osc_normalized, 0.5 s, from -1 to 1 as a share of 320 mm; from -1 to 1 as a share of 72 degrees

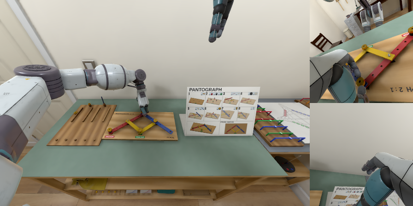R 689 -14 528, 0 0 -100, 99 -11 0, 119, tips 21 -14 152, 30 130 154, 6 130 155. L 680 294 46, 1 0 -100, 72 69 1, 15, tips 25 -33 133, 26 -83 135, 9 -54 87. Base. Camera 211 30 569, 72 27 -63, 35 -94 0

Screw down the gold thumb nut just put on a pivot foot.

[0.000, 0.000, 0.000, 0.000, 0.000, 0.000, -1.00, 0.000, 0.000, 0.000, 0.000, 0.000, 0.000, 0.000, 0.000, 0.000, 0.004, 0.013, -0.003, -0.007, 0.000, 0.692, 0.74, 0.000, 0.000, 0.000, 0.000, 0.000, 0.000, 0.000, 0.000, 0.008, 0.000, 0.000, 0.000]
